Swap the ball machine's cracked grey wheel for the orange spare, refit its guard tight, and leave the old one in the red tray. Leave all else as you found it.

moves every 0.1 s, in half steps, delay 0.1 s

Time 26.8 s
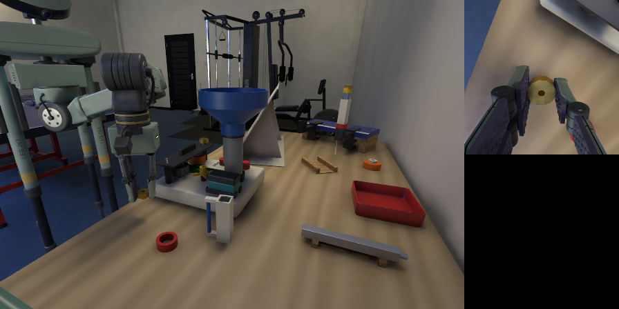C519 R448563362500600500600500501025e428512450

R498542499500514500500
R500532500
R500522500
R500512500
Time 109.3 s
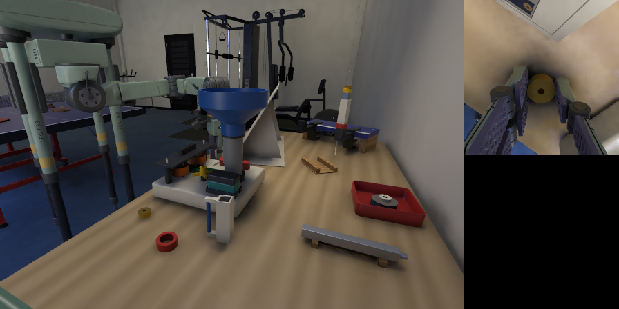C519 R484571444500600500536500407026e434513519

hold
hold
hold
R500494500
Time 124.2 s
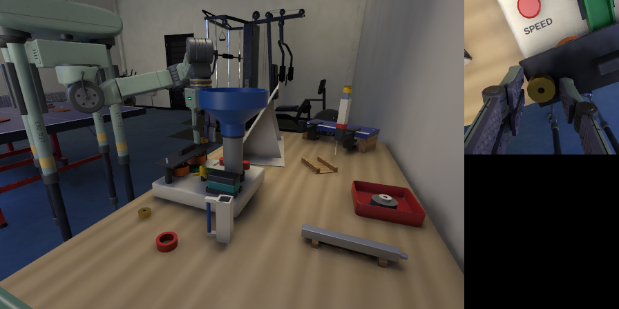C519 R475546424500600501439501421036e442501506

R500500500500394500500
R500500500500394500500
R501500498500392500500e491468500
R502500501500392500500
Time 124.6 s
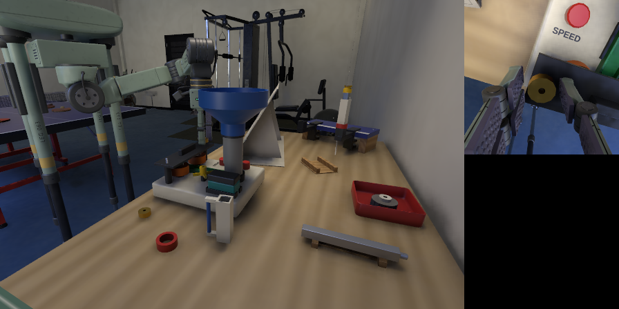C519 R475546424500600500510500401036e441495506

R502498501500392500500
R500500500500394500500
R500500500500394500500
R500500500500394500500e495490502
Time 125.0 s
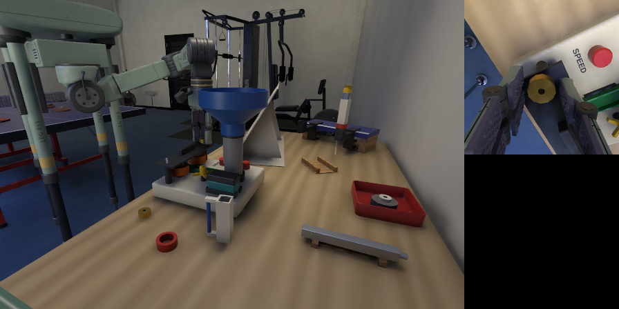C519 R475545424500600500571501429036e439490506

R499500502498402499480e496498503
R500500500498440499500
R500498500500486500500
R500500500500542500500
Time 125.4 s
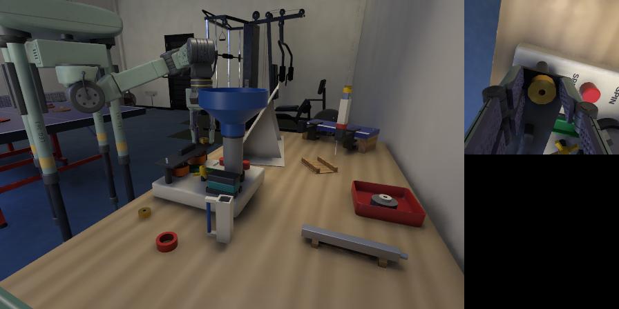C519 R475545424500600500599500487036e438488506

R500502500500584500500
R500500500500604500500
R500500500500606500500
R498500499500608500500
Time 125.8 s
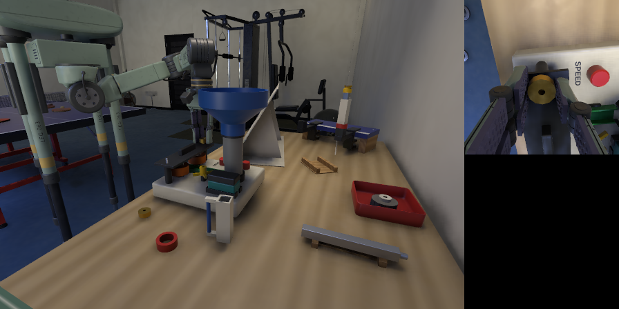C519 R475546424500600500575500434026e440494507

R498500499500606500500
R497500501500608500500
R497500501500606500500
R497500501500608500500e500498500
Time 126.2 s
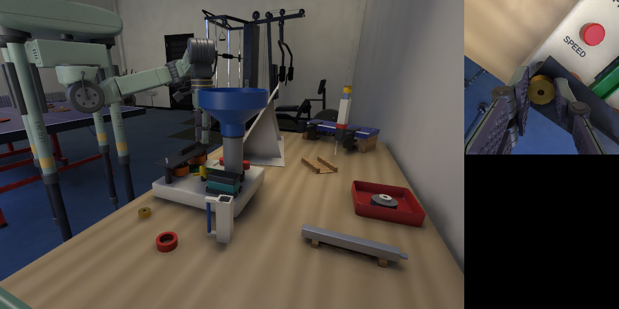C519 R475546424500600500508500400025e442500506

R497500501500606500500e497490501
R497500501500606500500
R497500501500598500500
R497500501500564500500
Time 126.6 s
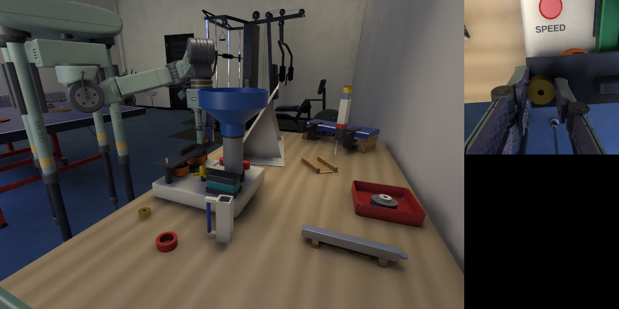C519 R475546423500600500437500423025e442501506

hold
hold
hold
R499500502500498500511
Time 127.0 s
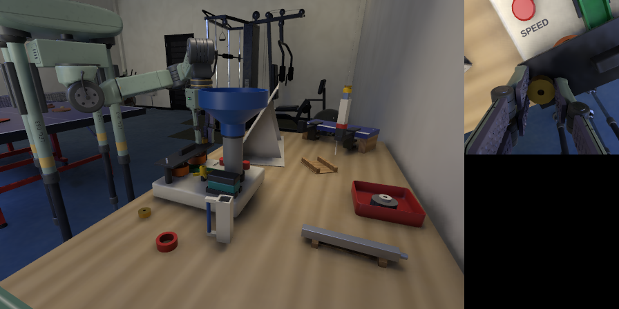C519 R475546423500600500423500436025e443502506

R499500502500488500500
R499498502500454500500
R500498500502420501500
R500500500502402501500
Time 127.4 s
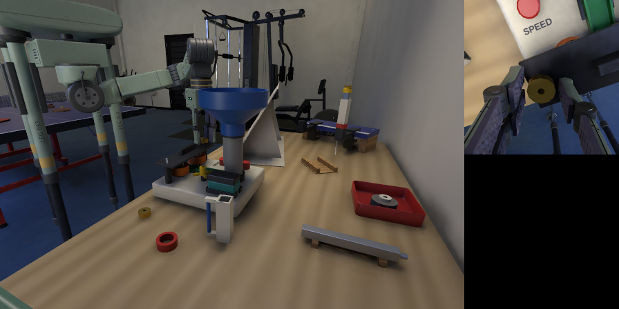C519 R475546424500600500439500421036e442500506

R500500500500400500500
R500500500500398500500
R500500500500398500500
R500500500500400500500e488468501
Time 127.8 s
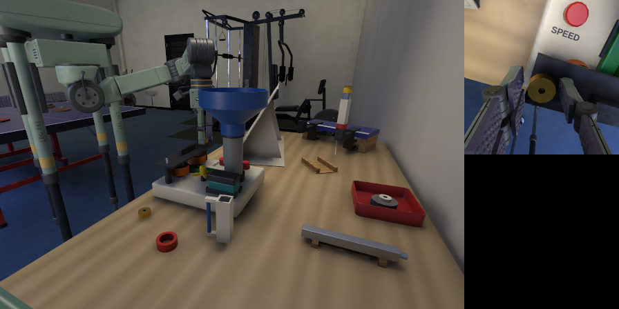C519 R475546424499600500506500400036e441495506

R500500500500396500500
R502500501500398500500
R500500500500398500500
R500500500500398500500e497494501
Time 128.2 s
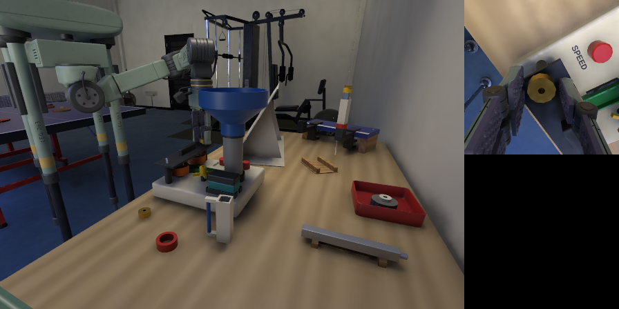C519 R475546424499600500572501430036e438488506

R500498500500406500480
R500500500500442500500e499502502
R500500500500486500500
R500500500500540500500
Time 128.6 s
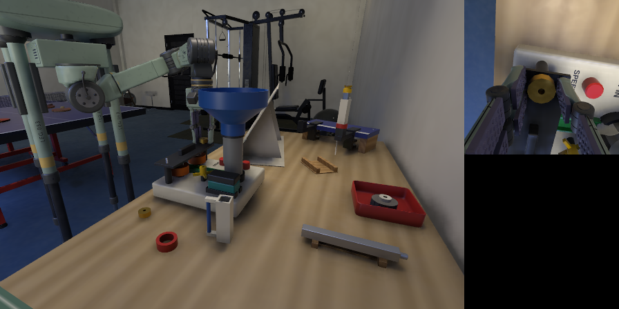C519 R475546424500600500597500477026e438488506

R497500501500580500500
R497500501500600500500
R497500501500606500500
R497500501500604500500
